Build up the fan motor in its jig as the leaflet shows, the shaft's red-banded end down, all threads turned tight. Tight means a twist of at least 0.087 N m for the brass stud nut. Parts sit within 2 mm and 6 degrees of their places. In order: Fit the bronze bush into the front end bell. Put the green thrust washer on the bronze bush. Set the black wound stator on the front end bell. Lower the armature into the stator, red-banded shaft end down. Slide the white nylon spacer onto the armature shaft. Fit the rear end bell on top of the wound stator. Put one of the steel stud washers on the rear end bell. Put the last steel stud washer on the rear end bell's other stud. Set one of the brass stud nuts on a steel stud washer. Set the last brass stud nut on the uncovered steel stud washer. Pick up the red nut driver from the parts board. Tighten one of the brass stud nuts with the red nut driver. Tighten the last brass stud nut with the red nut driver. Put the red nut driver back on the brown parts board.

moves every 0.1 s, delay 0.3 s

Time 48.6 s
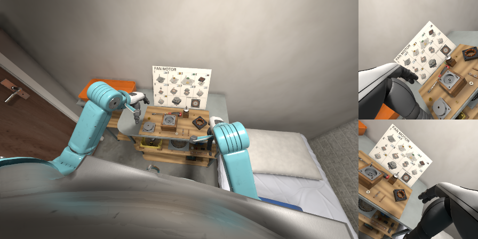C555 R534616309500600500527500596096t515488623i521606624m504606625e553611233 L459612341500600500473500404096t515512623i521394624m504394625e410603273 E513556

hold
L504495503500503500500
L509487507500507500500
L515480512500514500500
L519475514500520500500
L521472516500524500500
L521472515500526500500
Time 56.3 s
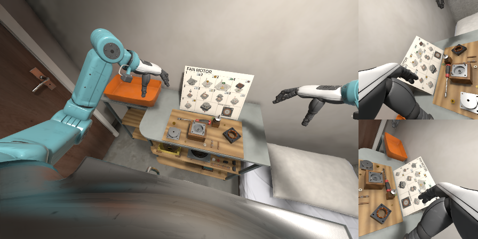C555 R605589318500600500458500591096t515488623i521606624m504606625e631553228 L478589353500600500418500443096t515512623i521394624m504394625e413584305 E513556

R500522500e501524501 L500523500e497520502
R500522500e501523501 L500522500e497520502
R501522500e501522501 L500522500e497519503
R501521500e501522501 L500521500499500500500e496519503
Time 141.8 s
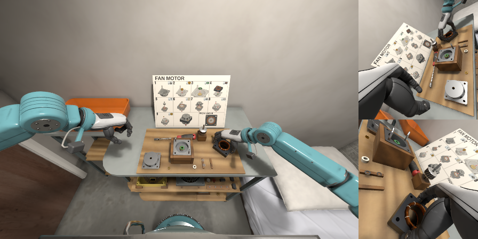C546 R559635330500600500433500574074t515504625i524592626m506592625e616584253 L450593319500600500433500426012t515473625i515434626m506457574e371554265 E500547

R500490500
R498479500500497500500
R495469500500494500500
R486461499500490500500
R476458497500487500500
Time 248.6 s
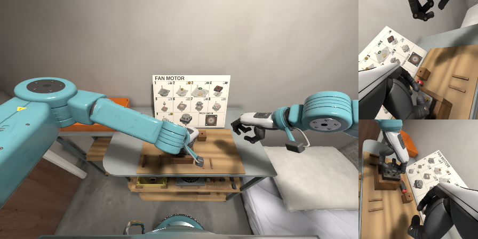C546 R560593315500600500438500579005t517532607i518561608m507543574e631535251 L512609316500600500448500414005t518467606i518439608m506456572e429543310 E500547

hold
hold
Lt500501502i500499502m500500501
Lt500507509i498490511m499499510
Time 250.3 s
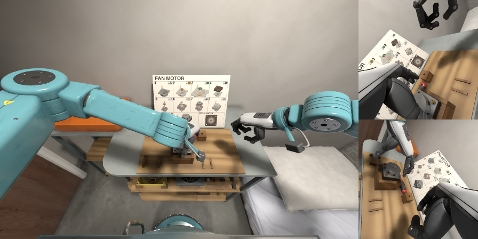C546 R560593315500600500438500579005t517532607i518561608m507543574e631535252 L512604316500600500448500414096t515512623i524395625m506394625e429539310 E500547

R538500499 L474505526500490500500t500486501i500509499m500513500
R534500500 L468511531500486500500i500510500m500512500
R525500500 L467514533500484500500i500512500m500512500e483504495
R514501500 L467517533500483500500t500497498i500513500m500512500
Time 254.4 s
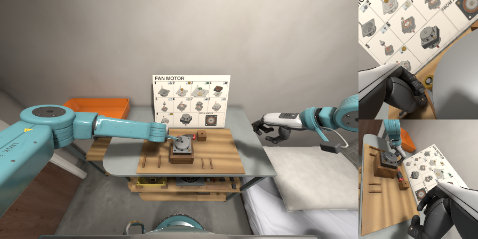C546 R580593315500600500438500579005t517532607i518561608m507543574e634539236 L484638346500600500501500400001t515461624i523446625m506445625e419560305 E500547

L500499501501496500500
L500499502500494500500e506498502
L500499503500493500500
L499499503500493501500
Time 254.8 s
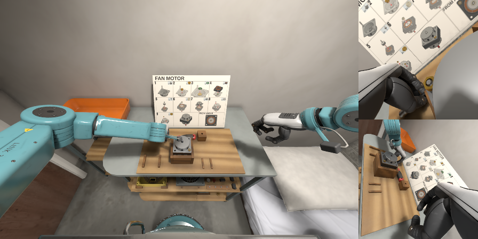C546 R580593315500600500438500579005t517532607i518561608m507543574e634539236 L484638347500600500503500400001t515461624i524446625m506445625e419560305 E500547

L499500503500493500500
L500501502500495500500
L500501501500496500500
hold
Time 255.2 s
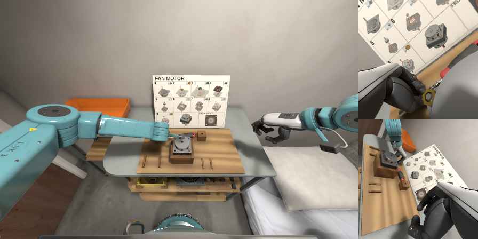C546 R580594315500600500438500579005t517532607i518561608m507543574e634539236 L484638348500600500513500401001t515462624i524446625m506445625e422560306 E500547

hold
Lt502485495i498507498m500507497
Lt501495498i499502499m500502499
Lt500501500i500500499m500499500
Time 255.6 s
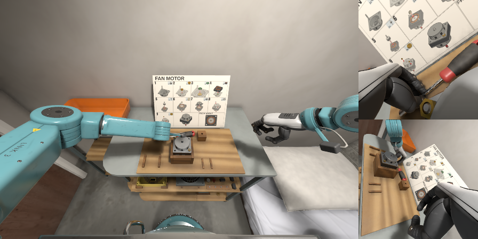C546 R580594315500600500438500579005t517532607i518561608m507543574e634539236 L484638348500600500518500402001t515462624i524446625m506445625e423561306 E500547

Lt500501500i500499500m500499500
Lt500501500i500498500m500498500
Lt500502500i500498500m500498500
Lt500506500i500493500m500494500
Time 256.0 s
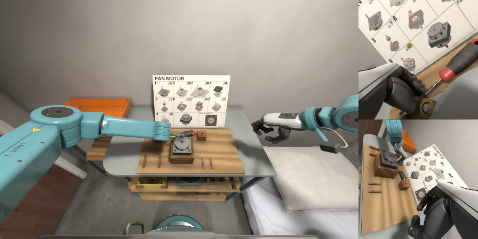C546 R580594315500600500438500579005t517532607i518561608m507543574e634539236 L484638348500600500518500402004t515463624i524445625m506444625e423561306 E500547

Lt500512500i500487500m500489500
Lm500489500
hold
hold
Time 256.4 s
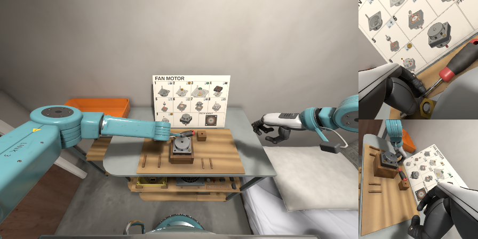C546 R580594315500600500438500579005t517532607i518561608m507543574e634539236 L484638348500600500518500402012t515467624i524440625m506440625e423561306 E500547

Lt501501500
hold
L500496500
L500491500
L500484501
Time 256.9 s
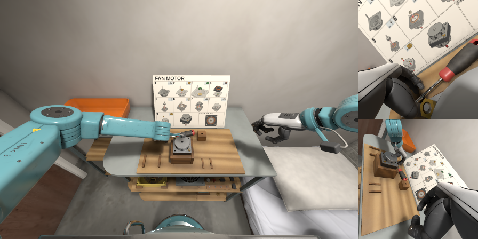C546 R580594315500600500438500579005t517532607i518561608m507543574e634539236 L484638348500600500518500402031t515476624i524430625m506430625e423561306 E500547

L500480501
L500485500
hold
L500499500
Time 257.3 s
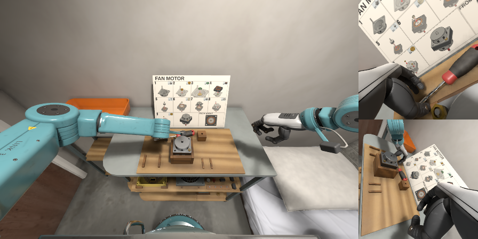C546 R580594315500600500438500579005t517532607i518561608m507543574e634539236 L484633348500600500518500402031t515476624i524430625m506430625e422559306 E500547

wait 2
Rt500497504i499504506m499500504
Rt500485514i499517515m498505523
Rt500470518i500532517m497528544
Rt500464512i505534509m500552544
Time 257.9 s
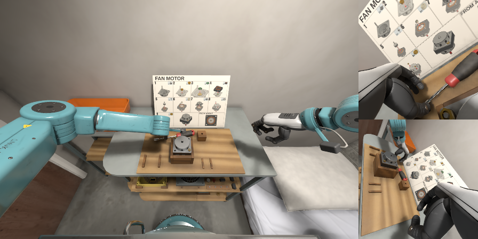C546 R580594315500600500438500579005t517532607i518561608m507543574e634539236 L484630348500600500518500402031t515476624i524430625m506430625e421557306 E500547

Rt498471503i503524501m501553527
Rt498483498i506513498m501537508
Rm501519501
hold
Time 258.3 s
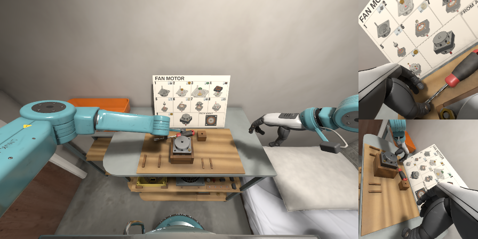C546 R580594315500600500438500579060t517505625i518593626m505567618e634539236 L484630348500600500518500402031t515476624i524430625m506430625e421557306 E500547

hold
Ri500502499
Rt500508501i500498500m500498499 L499499499
R494500503499500501500t500514501i500493500m500492499 L491493495500503500500
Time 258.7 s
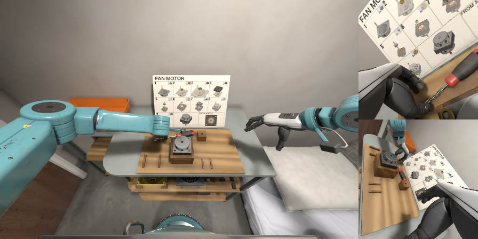C546 R580594315500600500438500579096t515488623i524604625m506606626e634539236 L484630348500600500518500402031t515476624i524430625m506430625e421557306 E500547

R486500508498501502500t500517502i500491500m500488500 L480486489500507500500e473485495
R474506515497504504500t499515501i500493499m501488500 L468479483500512500500e457478488
R465513520495506507500t500513500i500492499m501488500 L461474478499517500500e447475479
R459518523493508509500t500511500i500490500m500488500 L458472476499521500500e441474469
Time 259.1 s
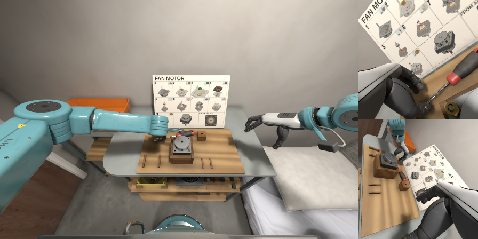C546 R578594316499600499438500579086t516498624i524597627m506601625e634539237 L481628347500600500515500401031t515476624i524430625m506430625e419556306 E500547

R456519525493509511500t500503500i500489500m500488500 L458472476499523500500e440475460
R455520525493510513500t500503500i500494500m500494500 L458471476499525500500e445476453
R456520525492511514500t500502500i500496500m500495500 L458471475499526500500e449475446
R456520525492512515500t500500499i500499500m500499500 L458471475499525500500
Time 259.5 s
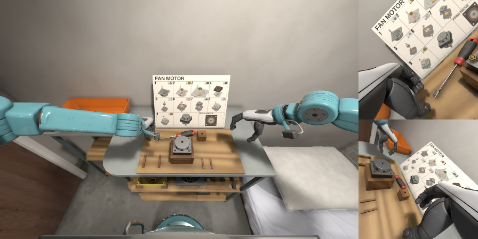C546 R563599324488599492446500584057t515513625i524585626m506586625e631536253 L465618338500600500489500401031t515476624i524430625m506430625e398546299 E500547

R456520525493512516500t500504500i500497500m500497500e474513536 L458471476499524500500
R456520525494512516500t500499500i501500500m500499500e473518532 L459472477500521500500
R457520525495512515500t500504500i500498500m500498500e472523529 L462473478500518499500
R457522525496511515500t500499500e471529525 L469478482499514499500
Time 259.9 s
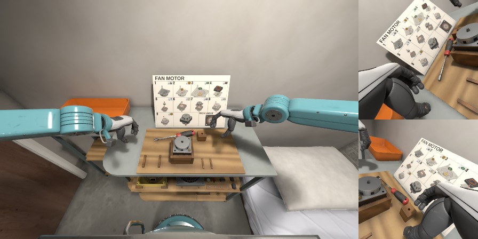C546 R544607335466593485460501592051t515515624i524580626m507580625e622538272 L447605328499600500454500411031t515476624i524430625m506430625e376537277 E500547

R458523524497510514500 L476484487499509500500
R464524522498509511500t500499500 L486490493499505500500
R472526517498507508500
R483524511499505506500
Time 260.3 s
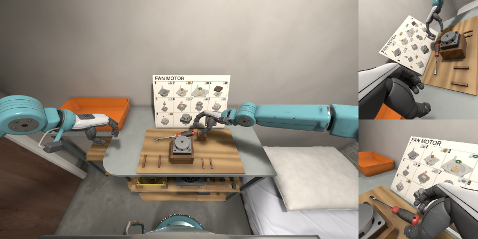C546 R524616346444582485475500597047t515517624i524578626m506578625e610547286 L432595321500600500435501424031t515476624i524430625m506430625e365537254 E500547

R492520506
R499512503
hold
hold
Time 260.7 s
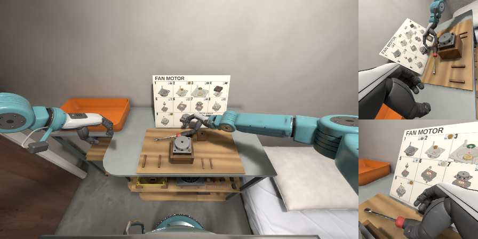C546 R514626352434575488483501599047t515516624i524578626m506578625e600560290 L430593319500600500433500426031t515476624i524430625m506430625e364538250 E500547

hold
R500500500
R500501500
R501507500500500501500
R501514501
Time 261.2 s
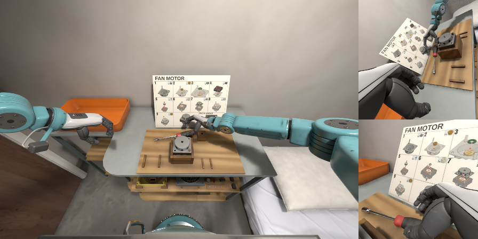C546 R513628353434574489484500599047t515516624i524578626m506578625e599563291 L430593319500600500433500426031t515476624i524430625m506430625e364538250 E500547

R501517501
R500516500
R500513500
R500510500
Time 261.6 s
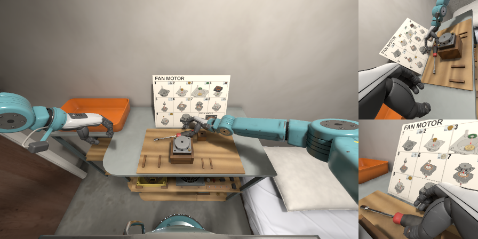C546 R514631353433574489484500599047t515516624i524578626m506578625e598564291 L430593319500600500433500426031t515476624i524430625m506430625e364538250 E500547

hold
R500502500
hold
R500500500
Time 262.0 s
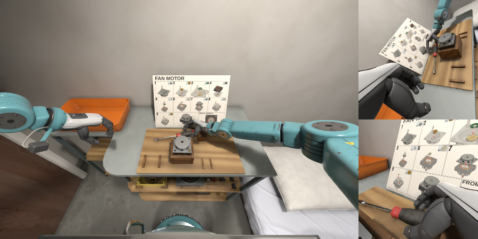C546 R514636353433574489484500599047t515516624i524578626m506578625e595566291 L430593319500600500433500426031t515476624i524430625m506430625e364538250 E500547

Rt500502500i500497500m500498500
Rt500505500i500495500m500495500
Ri500495500m500495500
Rt500504500i500494500m500495500
Rt500504500i500494500m500495500
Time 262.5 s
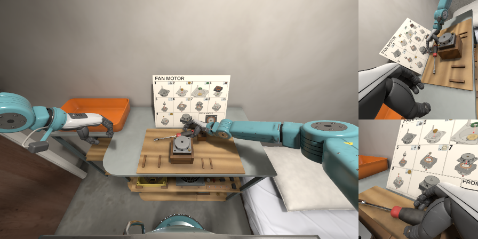C546 R514637353434574489484500599045t515517624i524577626m506577625e595566291 L430593319500600500433500426031t515476624i524430625m506430625e364538250 E500547

Rt500504500i500494500m500495500
Rt500504500i500494500m500495500
Rt500504500i500494500m500495500
Rt500501500i500499500m500499500
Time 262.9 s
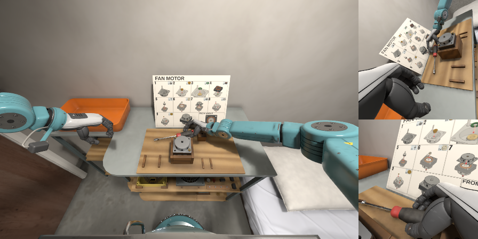C546 R514637353434574489484500599033t516522624i524569626m506570625e595566291 L430593319500600500433500426031t515476624i524430625m506430625e364538250 E500547

Rt500505499i500498499m500499499
Rt500506499
Rt500507499i500496499m500497499
Rm500496499
hold
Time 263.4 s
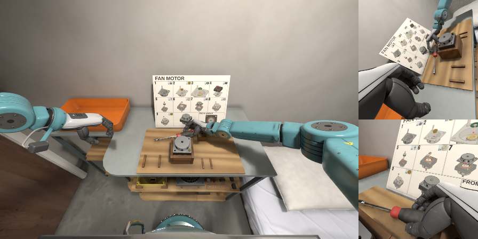C546 R514637353434574489484500599030t516523625i524566626m506568626e595566291 L430593319500600500433500426031t515476624i524430625m506430625e364538250 E500547

hold
R499494500
R499488499
R498481499
R496477499
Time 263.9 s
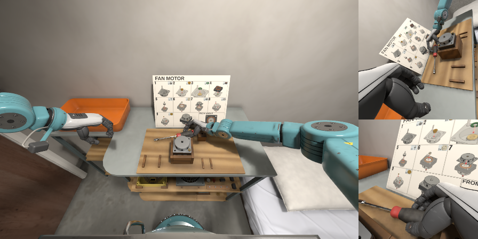C546 R514637353434574489484500599029t515523625i524566626m507567625e595566291 L430593319500600500433500426031t515476624i524430625m506430625e364538250 E500547

R493472499e506489501
R490468498e505487502
R487465497500499500500e504488502
R484465496e500490503
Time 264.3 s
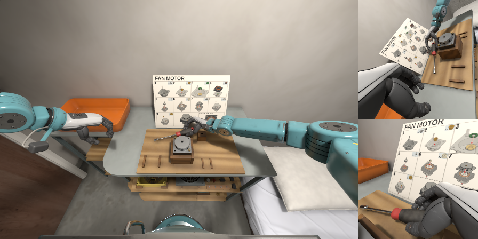C546 R513630353434574489484500599028t515523625i524566626m507567625e598565290 L430593319500600500433500426031t515476624i524430625m506430625e364538250 E500547

R481468496e497492505
R479472496e494493506
R481478496t502506499m500498500e493495506
R484482497500500500500e493495505
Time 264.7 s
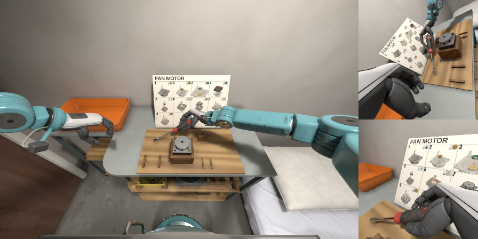C546 R508616352434574489483500599028t515523625i524566626m507567625e599560291 L430593319500600500433500426031t515476624i524430625m506430625e364538250 E500547

R485485497501500497500
R486487497502500493500
R483487496502500489500
R479485496503500486500
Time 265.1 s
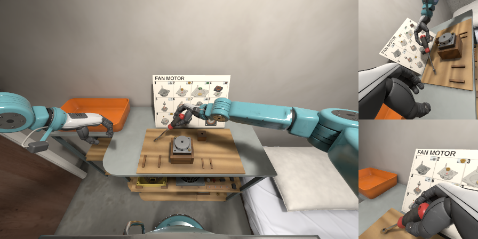C546 R500606351434574489483500599028t516523625i524566626m507567625e596557294 L430593319500600500433500426031t515476624i524430625m506430625e364538250 E500547

R476485495503500484500
R474486495503500483500
R473487494503500483500
R473489494504500483500e455476511
